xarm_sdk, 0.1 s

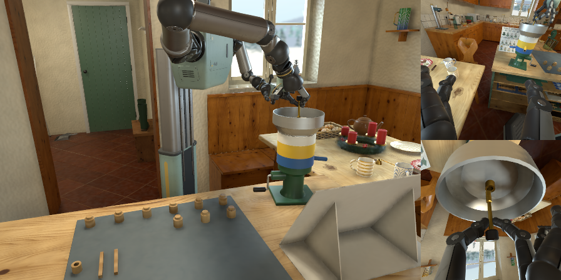R 514 -135 384, 24 57 -79, -92 38 -1, 2, tips 0 -11 144, 23 100 130, 0 9 146, -23 94 136. L 294 422 292, 75 -61 -27, -63 -78 1, 126, tips 0 74 145, 23 -103 129, 0 -73 147, -23 -102 129. Base. Camera 726 -1248 607, -44 84 -31, 89 46 -2
right.set_servo_cartesian([514.4, -135.4, 383.6, -179.4, 38.1, -112.1])
right.set_gripper_position(12)
right.move_thumb(0.0, -10.8, 144.1)
right.move_index(23.0, 100.4, 130.0)
right.move_middle(0.0, 8.8, 145.9)
right.move_ring(-23.0, 94.2, 136.4)
left.set_servo_cartesian([293.9, 421.9, 291.7, 178.2, -74.6, -37.3])
left.set_gripper_position(850)
left.move_thumb(0.0, 74.4, 145.1)
left.move_index(23.0, -102.5, 129.0)
left.move_middle(0.0, -72.9, 146.6)
left.move_ring(-23.0, -102.2, 129.2)
base.move(0.0, 0.0, 0.0)

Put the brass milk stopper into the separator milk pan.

right.set_servo_cartesian([513.5, -133.1, 379.0, -181.4, 38.2, -113.4])
right.set_gripper_position(0)
right.move_thumb(0.0, 0.0, 139.0)
right.move_index(23.0, 101.0, 129.4)
right.move_middle(0.0, -8.2, 137.9)
right.move_ring(-23.0, 95.4, 135.7)
left.set_servo_cartesian([293.7, 421.7, 291.8, 178.1, -74.6, -37.3])
left.move_thumb(0.0, 74.4, 145.0)
left.move_index(23.0, -101.7, 129.9)
left.move_middle(0.0, -72.8, 146.7)
left.move_ring(-23.0, -101.8, 129.5)
